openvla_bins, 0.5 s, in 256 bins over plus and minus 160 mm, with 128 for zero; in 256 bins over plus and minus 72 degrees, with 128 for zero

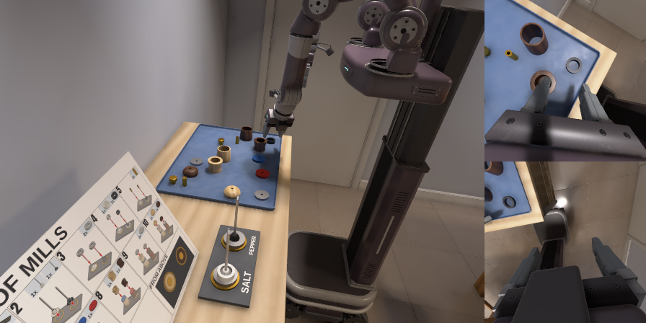R 257 -344 1298, -7 85 52, 15 -50 85, 94. L 118 -110 1177, -16 48 86, 98 -3 20, 53. Base. Camera 1431, 8 -85 -52

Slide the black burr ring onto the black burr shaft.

128 128 128 128 128 128 255 131 106 169 127 129 129 143 128 128 128
